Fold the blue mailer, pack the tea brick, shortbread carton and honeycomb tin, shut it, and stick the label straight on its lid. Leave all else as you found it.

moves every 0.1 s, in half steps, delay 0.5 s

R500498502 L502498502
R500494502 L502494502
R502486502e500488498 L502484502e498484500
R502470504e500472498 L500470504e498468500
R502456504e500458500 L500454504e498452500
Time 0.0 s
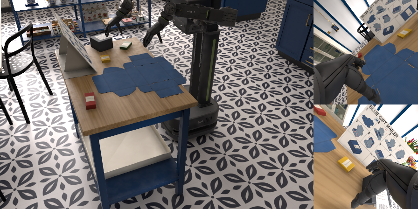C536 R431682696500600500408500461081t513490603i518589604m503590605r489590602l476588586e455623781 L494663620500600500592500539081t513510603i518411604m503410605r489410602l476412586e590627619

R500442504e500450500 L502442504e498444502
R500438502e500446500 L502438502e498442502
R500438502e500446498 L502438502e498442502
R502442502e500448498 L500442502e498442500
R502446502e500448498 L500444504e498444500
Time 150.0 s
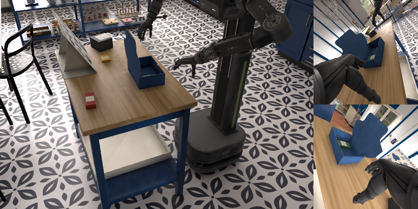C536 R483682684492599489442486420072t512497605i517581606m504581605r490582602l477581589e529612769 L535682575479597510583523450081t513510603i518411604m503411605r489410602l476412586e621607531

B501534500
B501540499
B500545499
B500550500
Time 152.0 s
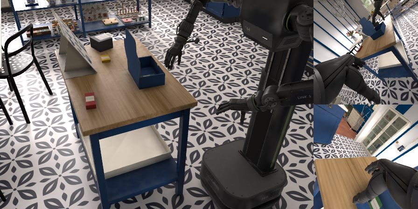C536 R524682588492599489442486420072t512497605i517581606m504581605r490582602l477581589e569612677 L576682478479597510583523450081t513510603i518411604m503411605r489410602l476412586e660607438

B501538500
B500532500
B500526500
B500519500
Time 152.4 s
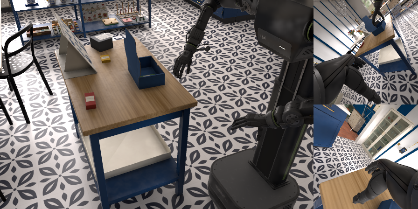C536 R534682565492599489441486420072t512497605i517581606m504581605r490582602l477581589e580612653 L586682455479597510583523449081t513510603i518411604m503411605r489410602l476412586e670607414

B500512500
hold
B505500503
B515498509
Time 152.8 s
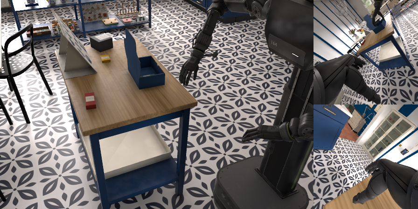C536 R540682550492599489441487420072t512497605i517581606m504581605r490582602l477581589e586612637 L592682441479597510583523449081t513510603i518411604m503411605r489410602l476412586e676607398

B526496516
B535495522
B543495527
B550495531
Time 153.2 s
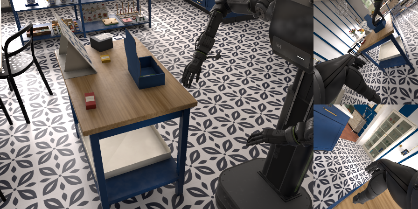C536 R542682546492599489441486420072t512497605i517581606m504581605r490582602l477581589e589612632 L594682437479597510583523449081t513510603i518411604m503411605r489410602l476412586e679607392

B555494535
B557494536
B557494536
B555494535
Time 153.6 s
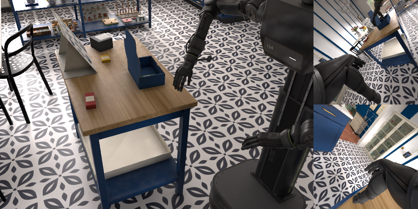C536 R529682537492599488446486417072t512497605i517581606m504581605r490582602l477581589e574612626 L586682430479597509586523454081t513510603i518411604m503411605r489410602l476412586e675607391

B550494532
B544495528
B536496523
B526497516
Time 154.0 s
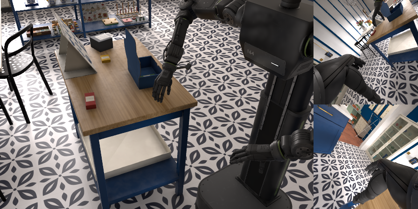C536 R504682515494599488455486412072t512497605i517581606m504581605r490582602l477581589e541612609 L573682415478597506590523464081t513510603i518411604m503411605r489410602l476412586e666607386

B515498510
hold
hold
hold
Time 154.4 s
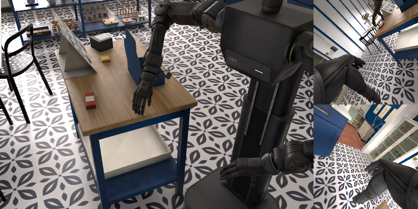C536 R485682494495599487464487408072t512497605i517581606m504581605r490582602l477581589e512612590 L563682401478597504593523472081t513510603i518411604m503411605r489410602l476412586e658607380

hold
hold
hold
hold
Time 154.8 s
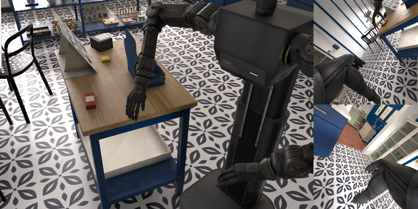C536 R481682488496599487466487407072t512497605i517581606m504581605r490582602l477581589e502611583 L561682397477597504594523475081t513510603i518411604m503411605r489410602l476412586e656607378

hold
hold
hold
hold
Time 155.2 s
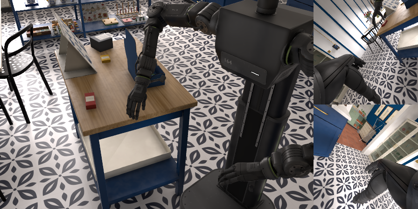C536 R481682488496599487466486407072t512497605i517581606m504581605r490582602l477581589e502612583 L561682397477597504594523475081t513510603i518411604m503411605r489410602l476412586e655607378

R479500525504510502500t500501500r500499500
R457498545506520503500t500506501i500498500m500498500e497458506
R437498562509526505500t500502500i500499500m500499500e512472517
R426498573511532505500t500499500e535506526
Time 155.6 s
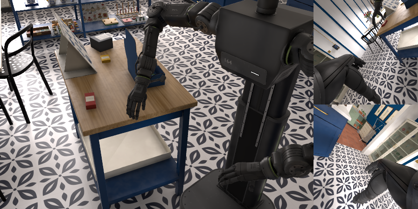C536 R481682488495599487466486407072t512497605i517581606m504581605r490582602l477581589e502612583 L561682397477597504594523475081t513510603i518411604m503411605r489410602l476412586e655607378

R417498584513536505500m500501500e554536532
R412498591515538506500t500498500e558546529
R412498591515538506500e545538521
R412498591515538506500e527524511
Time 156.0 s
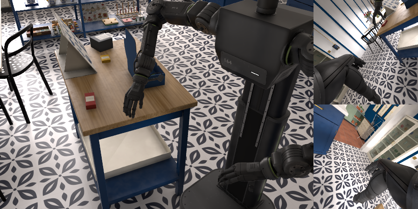C536 R477682493494599490460488409068t512500605i517580606m504580605r490581602l477581589e502608583 L561682397477597504594523475081t513510603i518411604m503411605r489410602l476412586e655607378

R412498589515538506500e513512505
R410498589515538506500e502506500
R410500589515538506500
R412504589515538506500
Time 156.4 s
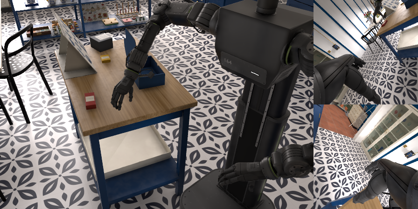C536 R462682506490599498443493418070t512498605i517580606m504581605r490581602l477581589e509611588 L561682397477597504594523475081t513510603i518411604m503411605r489410602l476412586e655607378

R412512587515538506500
R415526583515538506500
R415538581517538506500
R417546582517538506500
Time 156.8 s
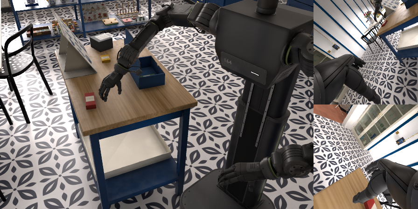C536 R447682521488599509426497432070t512498605i517580606m504581605r490581602l477581589e512614590 L561682397477597504594523475081t513510603i518411604m503411605r489410602l476412586e655607378

R417550584515540508500
R419554580515538508500
R435550562513532507500
R460534535508520503500
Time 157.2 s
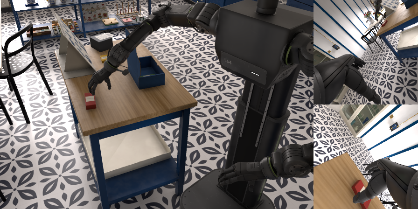C536 R432686536489597519413500450070t512498605i517580606m504581605r490581602l477581589e508613587 L561682397477597504594523475081t513510603i518411604m503411605r489410602l476412586e655607378

hold
hold
hold
hold
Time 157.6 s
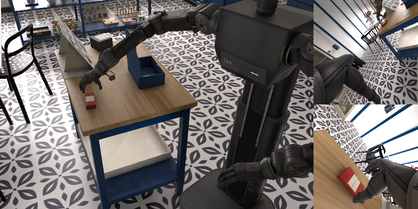C536 R418694550491595530404500471070t512498605i517580606m504581605r490581602l477581589e503620581 L561682397477597504594523474081t513510603i518411604m503411605r489410602l476412586e655607378

hold
hold
hold
R502498498
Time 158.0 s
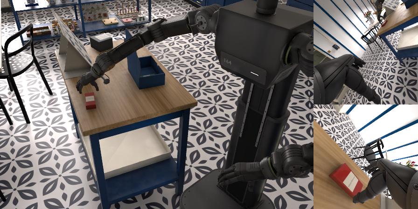C536 R414697553493594533403500477070t512498605i517580606m504581605r490581602l477581589e502627576 L561682397477597504594523475081t513510603i518411604m503411605r489410602l476412586e655607378

hold
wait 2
R502532500500498500500
R502566500t500501500i500498500m500497500r500496500l500497501
R502584498t500504500i500497500m500496500
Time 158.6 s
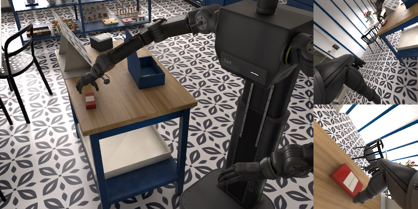C536 R414697553492594533403500477070t512498605i517580606m504581605r490581602l477581589e502627576 L561682397477597504594523475081t513510603i518411604m503411605r489410602l476412586e655607378

R502580498i500497500
R502554498t500501500i500501500m499500500
Rt500504500i500497500m500498500
Rt500500499i500499500m500499500
Rt500504500i500498500r500496500l499499500
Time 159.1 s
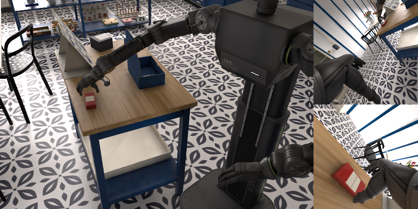C536 R414702553492594533403500476070t512498605i517580606m504580605r490580602l477581590e502631574 L561682397477597504594523475081t513510603i518411604m503411605r489410602l476412586e655607378

Rt500511500i500494500m500496500r500494500l499497500
Rt500504500i500496500m500495500l499496500
Rt500503500i500491500m500495500r500495500l499498499
Rt500497500i500496500m500495500r500495500
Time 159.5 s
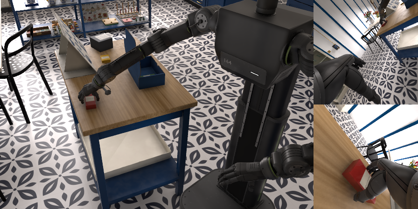C536 R414713552492594533403500476064t512501605i517578606m503578605r490577602l478576591e503638569 L561682397477597504594523475081t513510603i518411604m503411605r489410602l476412586e655607378

Rt500498500i500496500m500495500
Rt500501500i501500500m500499500r500496500l500498499
Rt501511499i500496499m500499499r500498500l500498500
Rt501520498i500491499m500497499r500497500l500496500
